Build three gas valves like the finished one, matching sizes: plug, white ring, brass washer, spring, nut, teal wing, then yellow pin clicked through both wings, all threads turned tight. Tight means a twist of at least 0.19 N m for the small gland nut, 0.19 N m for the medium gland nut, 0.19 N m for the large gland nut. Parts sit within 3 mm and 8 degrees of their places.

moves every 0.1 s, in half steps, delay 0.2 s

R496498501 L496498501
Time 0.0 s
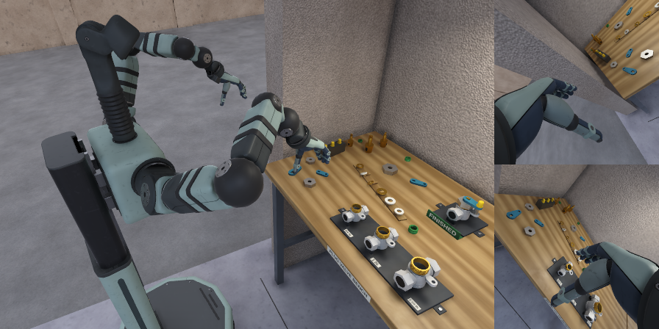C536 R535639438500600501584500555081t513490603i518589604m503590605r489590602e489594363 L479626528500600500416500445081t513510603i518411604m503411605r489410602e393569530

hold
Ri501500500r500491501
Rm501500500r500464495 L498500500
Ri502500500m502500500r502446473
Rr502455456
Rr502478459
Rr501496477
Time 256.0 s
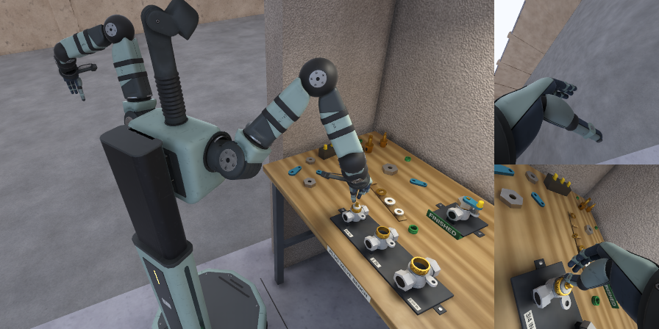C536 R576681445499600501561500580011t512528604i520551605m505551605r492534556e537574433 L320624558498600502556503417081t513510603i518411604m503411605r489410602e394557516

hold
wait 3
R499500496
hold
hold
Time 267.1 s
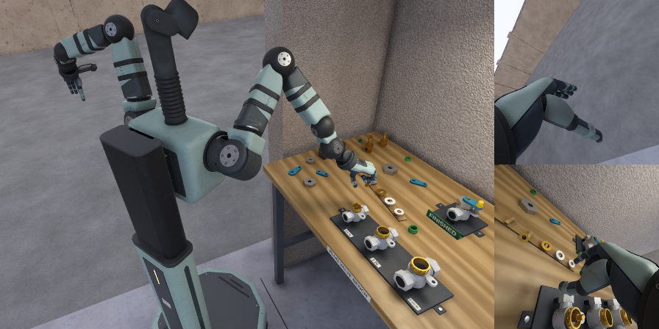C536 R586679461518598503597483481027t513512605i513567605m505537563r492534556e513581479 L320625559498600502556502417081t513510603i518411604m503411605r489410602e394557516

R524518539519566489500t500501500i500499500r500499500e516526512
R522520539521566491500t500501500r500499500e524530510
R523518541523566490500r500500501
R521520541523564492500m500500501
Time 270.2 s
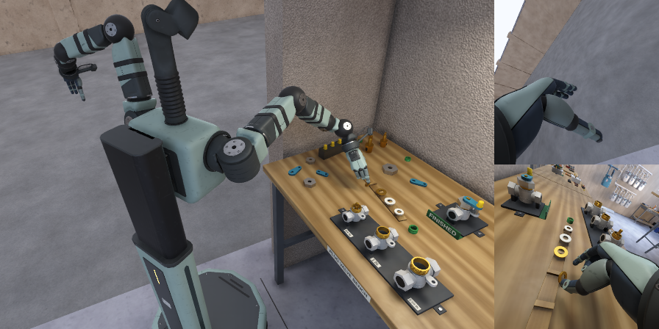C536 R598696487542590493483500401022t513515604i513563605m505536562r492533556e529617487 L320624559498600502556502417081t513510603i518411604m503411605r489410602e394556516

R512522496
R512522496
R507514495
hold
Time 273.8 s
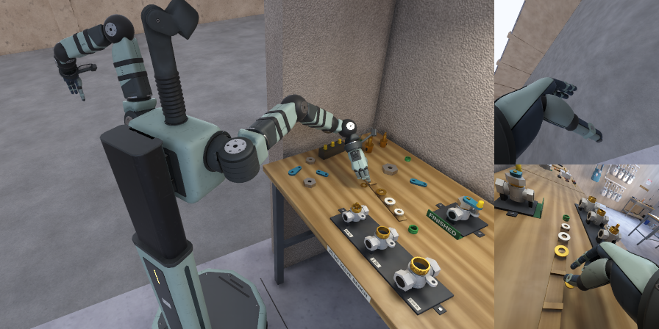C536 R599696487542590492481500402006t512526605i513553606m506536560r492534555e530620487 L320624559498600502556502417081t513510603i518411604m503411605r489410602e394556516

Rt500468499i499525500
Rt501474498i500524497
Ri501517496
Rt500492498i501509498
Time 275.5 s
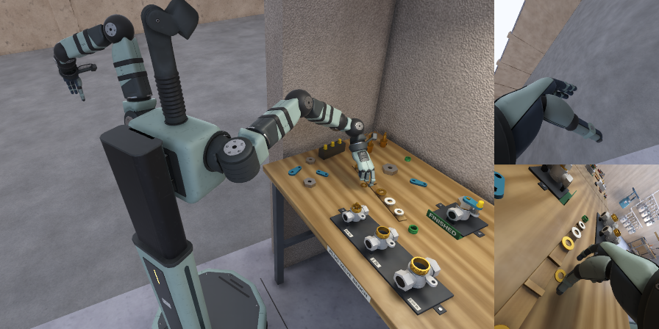C536 R596700486500600499520499402032t514509605i513570594m506536562r492534555e533615483 L320624559498600502556502417081t513510603i518411604m503411605r489410602e394556516

Rt499499488i500497499
Rt500505490i500497500
Rt501509493
Rt500504499i500499500
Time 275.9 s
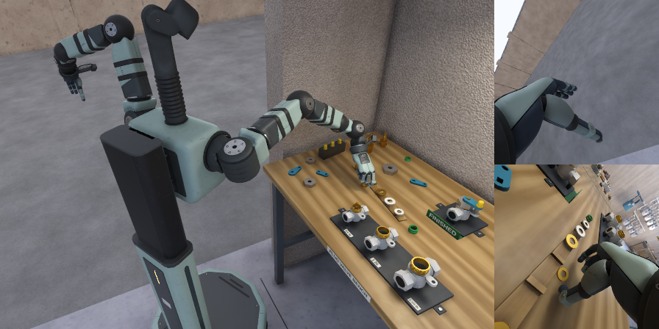C536 R596700486500600500522500402031t513507594i513565591m506536562r492534555e534615483 L320624559498600502556502417081t513510603i518411604m503411605r489410602e394556516

Rt500502500i501496499m500500499r500500499
Rt500500499i500500501m500500501r500499500
Rt501504498i500500501r500500501
Rt500503499i500499500m500500501r500500501
Rt500501500i500501500
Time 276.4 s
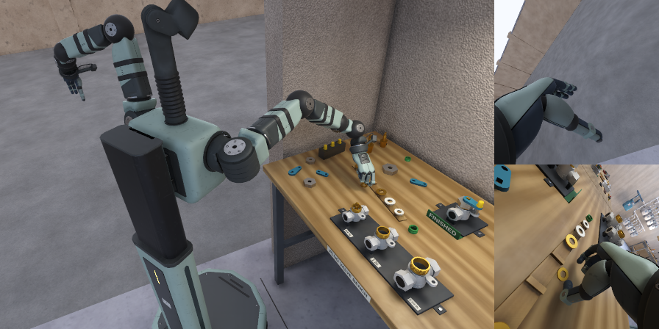C536 R596700486500600500522500402024t513512591i514562592m506536562r492533555e534615483 L320624559498600502556502417081t513510603i518411604m503411605r489410602e394556516

Ri500500499
Rt500501500i500501500
hold
R500502498
R500508502
R503516506500502498500
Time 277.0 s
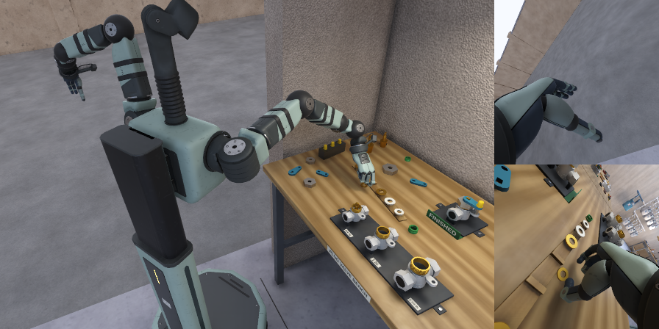C536 R596700486500600500522500402021t513515591i514562591m506536563r492534556e534615483 L320624559498600502556502417081t513510603i518411604m503411605r489410602e394556516

R503520504
R502520502
R500522500
R500520498t500502500i500498500
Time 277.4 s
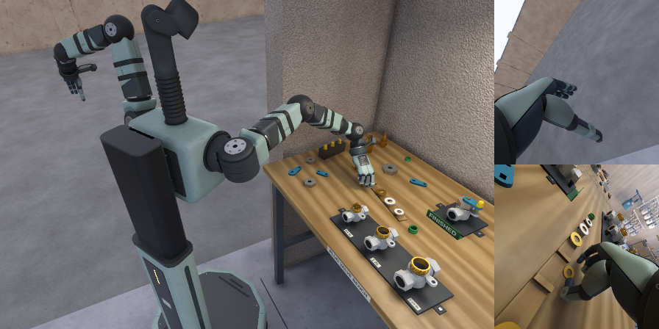C536 R597704487500600500521500402021t513516591i514563591m506536563r492534556e534619483 L320624559498600502556502417081t513510603i518411604m503411605r489410602e394556516

R499514496t501506500i500495500
Rt502509500i501492500
Rt501510500i500495500
Ri501496501
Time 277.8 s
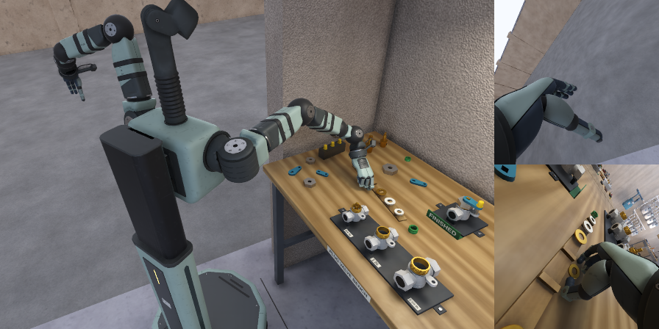C536 R597707487501600500520500402015t514520590i514559591m506536563r492534556e535621483 L319624559498600502556502417081t513510603i518411604m503411605r489410602e394556516

R500506498t500499500i500498501
Rt500496499i501498499m500500499r500500499
Rt500497499i501496499m500500498r500500498
R500504498t500499499m500500497r500500497
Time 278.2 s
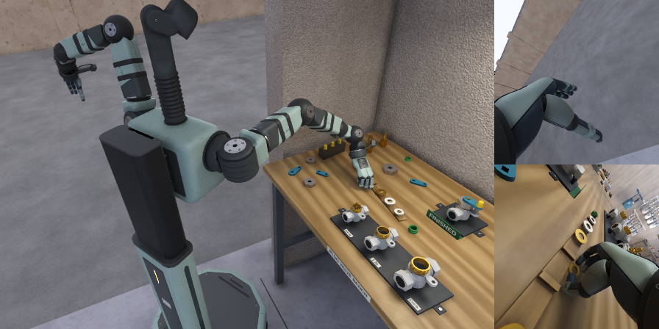C536 R597707487501600500520500402011t514522590i515556591m506536562r492534556e535622483 L319624559498600502556502417081t513510603i518411604m503411605r489410602e394556516

R500500498t500502500i500496500
Ri500497500m500500497r500500498
R498500498t500503500m500500497r500500498
Ri500496499r500500498
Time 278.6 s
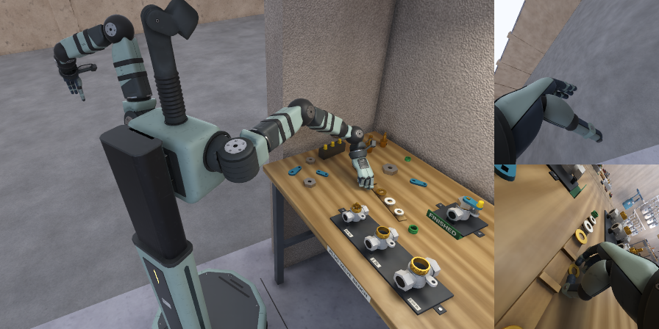C536 R597707487501600500521500402011t514522590i515555591m506536559r492534553e535621483 L320624559498600502556502417081t513510603i518411604m503411605r489410602e394557516

Rm500500498
R500498498m500501499r500501498
R500494498
R499484496t500503499i501494498
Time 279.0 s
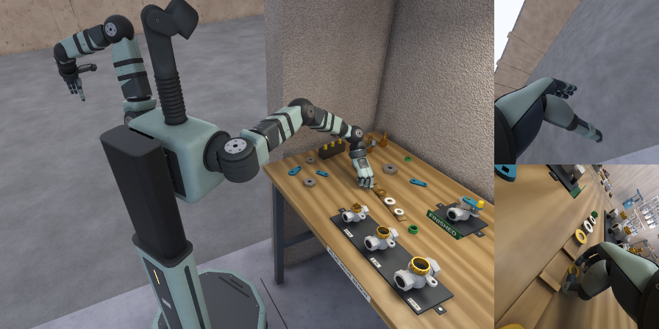C536 R597707487501600500521500402010t514523590i514555592m506537556r492534551e535621483 L320624559498600502556502417081t513510603i518411604m503411605r489410602e394556516

R497470496
R498462498t500505498i501493498m500500498r500501498
R498464498
R499478496
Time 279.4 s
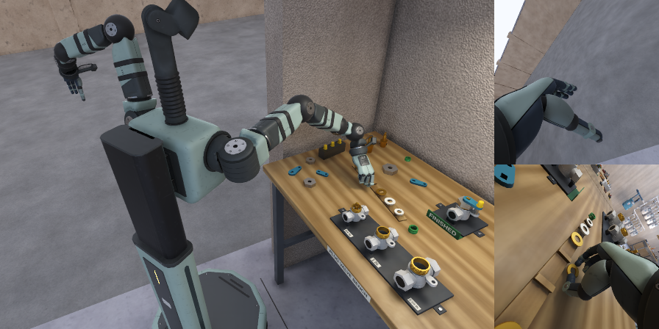C536 R597701487501600500521500402011t514523591i515554592m506537555r492535549e534617483 L320624559498600502556502417081t513510603i518411604m503411605r489410602e394556516

Ri501493497m500500498r500501499
hold
R500500498
R497498494
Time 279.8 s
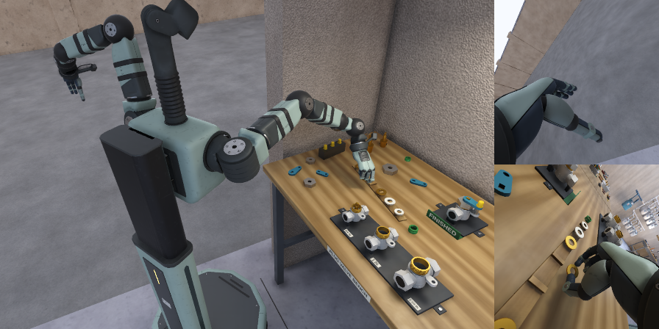C536 R597699487501600500521500402010t514522591i515554592m506537553r492536548e533615483 L320624559498600502556502417081t513510603i518411604m503411605r489410602e394556516

R491486479500496500500
R482470460502490498500
R472454440502484498500
R463446423501480496500
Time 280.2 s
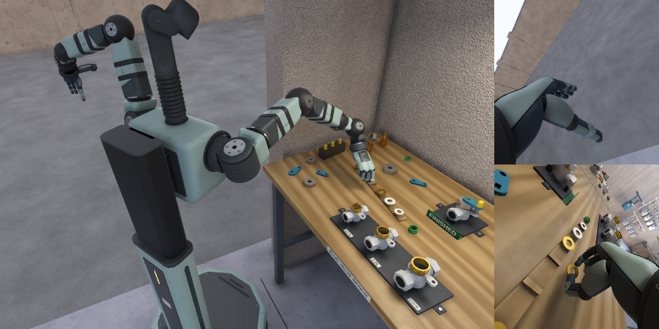C536 R595695482502600501526500403010t514522591i515554592m506537553r492536547e532608482 L320624559498600502556502417081t513510603i518411604m503411605r489410602e394556516

R460442413501478496500e463400471
R457442410499478496500
R457444408499478496500
R457448410499476496500
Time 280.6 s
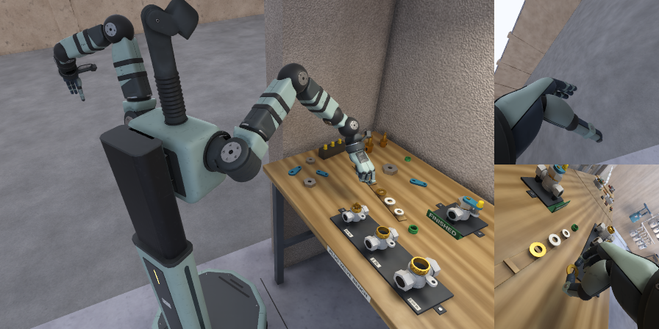C536 R587682464505600502541500409010t514522591i515554592m506537553r492536547e525586476 L320624559498600502556503417081t513510603i518411604m503411605r489410602e394556516

R457454408499476496500
R458462412499478496500
R463482421499482496500
R472502436497484496500
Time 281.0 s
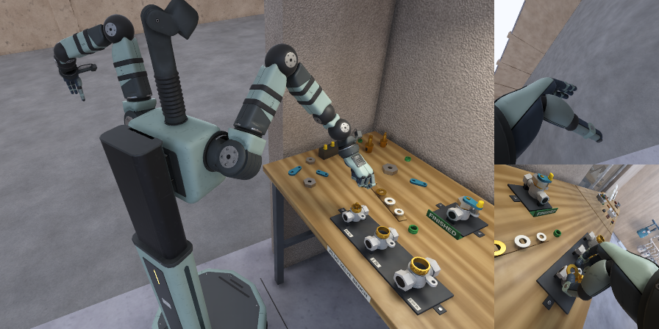C536 R578673446508600504556498417010t514522591i515554592m506537553r492536547e516571466 L320624559498600502556502417081t513510603i518411604m503411605r489410602e394556516

R484522462498490498500
R496534485
R499532496
R500522498
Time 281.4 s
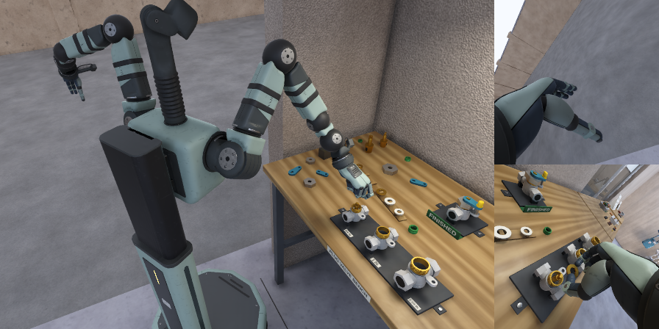C536 R576677439509599503560497420010t514522591i515554592m506537553r492536547e518571464 L320624559498600502556502417081t513510603i518411604m503411605r489410602e394557516

R500510498
hold
R500500498
hold
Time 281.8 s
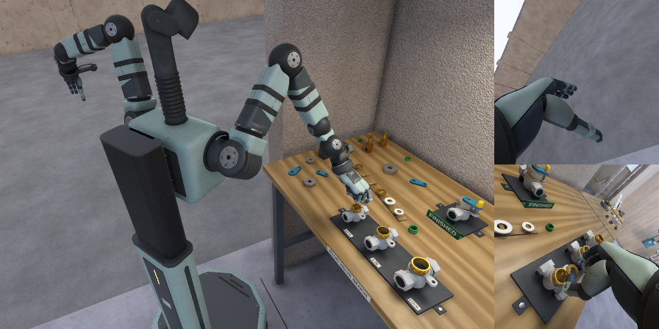C536 R576680439509600503560497420010t514522591i515554592m506537553r492536547e520573465 L320624559498600502556503417081t513510603i518411604m503411605r489410602e394556516

hold
hold
hold
hold
R500504498502500500500
